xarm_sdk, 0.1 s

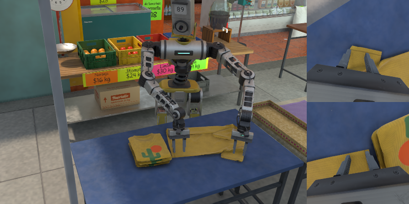R 596 -47 44, 28 5 -96, 13 -99 -1, 44. L 617 282 48, 27 -10 -96, -36 -93 0, 42. Base. Camera 1948 -224 1091, -88 2 -48, 1 100 2
right.set_servo_cartesian([595.6, -47.0, 44.3, -179.3, -16.5, 7.2])
right.set_gripper_position(343)
left.set_servo_cartesian([617.0, 281.8, 48.2, -179.9, -16.7, -20.9])
left.set_gripper_position(321)
base.move(0.0, 0.0, 0.0)

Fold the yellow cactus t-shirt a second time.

right.set_servo_cartesian([597.3, -46.5, 43.6, -178.9, -16.9, 7.1])
left.set_servo_cartesian([620.3, 280.5, 46.9, -179.9, -17.0, -19.9])
base.move(0.2, 0.0, 0.0)
